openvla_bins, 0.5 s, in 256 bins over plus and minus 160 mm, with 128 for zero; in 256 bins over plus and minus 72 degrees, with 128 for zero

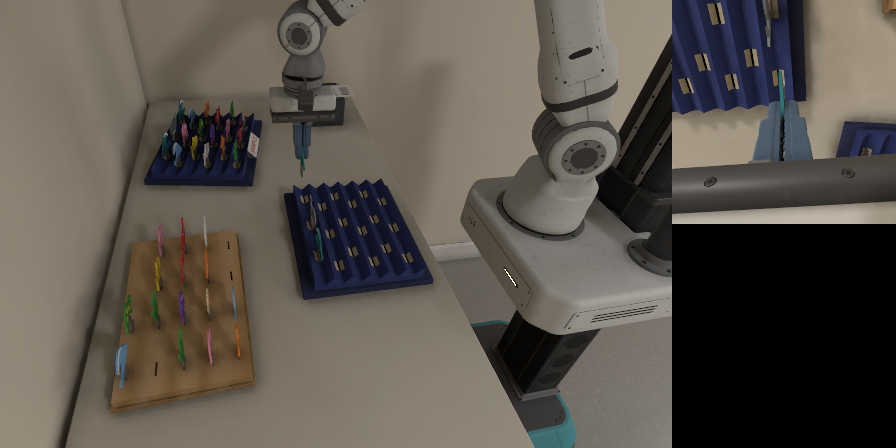R -65 -138 827, -6 75 66, -98 9 -19, 2. Base. Camera 590, 6 -75 -65

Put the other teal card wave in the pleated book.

131 126 132 128 128 128 0 128 128 128
